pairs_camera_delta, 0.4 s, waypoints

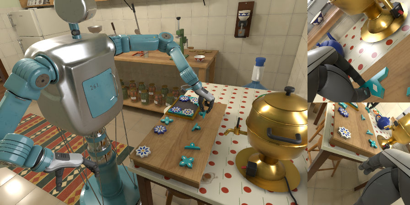R -251 254 612, 8 87 48, 88 -29 39, 96, tips 15 -12 123, 21 106 124, 4 106 125. L 286 46 1020, 8 87 49, -90 -15 41, 0, tips 15 -36 124, 16 -56 125, 7 -44 65. Base. Camera 694, -8 -87 -48

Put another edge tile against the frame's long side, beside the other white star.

R: position x=-1 y=-1 z=+0 rotation rx=-0.1 ry=+0.0 rz=+0.0 thumb thumb_x=+0 thumb_y=+0 thumb_z=+0 index index_x=+0 index_y=+0 index_z=+0 | L: position x=-24 y=-36 z=+89 rotation rx=+0.8 ry=+1.8 rz=+1.0 thumb thumb_x=+1 thumb_y=-6 thumb_z=-2 index index_x=+1 index_y=+7 index_z=-3 middle middle_x=+0 middle_y=-1 middle_z=-3 | base forward=+0 left=+0 turn_left=+0.0
